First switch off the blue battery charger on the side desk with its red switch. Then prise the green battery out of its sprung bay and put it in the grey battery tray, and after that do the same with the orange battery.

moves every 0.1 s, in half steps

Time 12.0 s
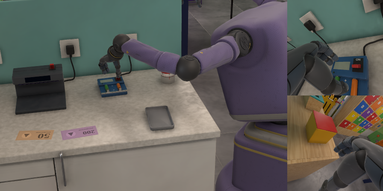C527 R551663802501600500418501557083t517489604i526592607m507592607e609636852 L461706709505599511580503439054t517494605i526425606m507425606e537677649

L489498490491466489500
L488496492491468491500
L488498492491468489500
L487498490493468488500
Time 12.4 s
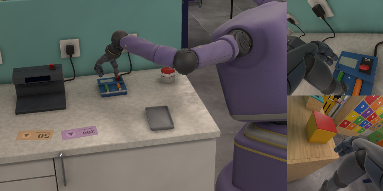C527 R551663802501600500418500557083t517489604i526592607m507592607e609636852 L457707707512599507592492461054t517494605i526425606m507425606e535671652

L488496492493468488500
L490498491491468489500e481470526
L492500492491468489500
L492500492491468491500
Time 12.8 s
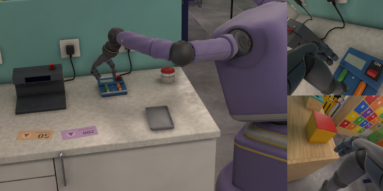C527 R551663802501600500418501557083t517489604i526592607m507592607e609637852 L455707705519598505597482485054t517494605i526425606m507425606e532665656

L493498494491468491500
L494500496491468489500
L493502494491470489500
L490508491493472490500
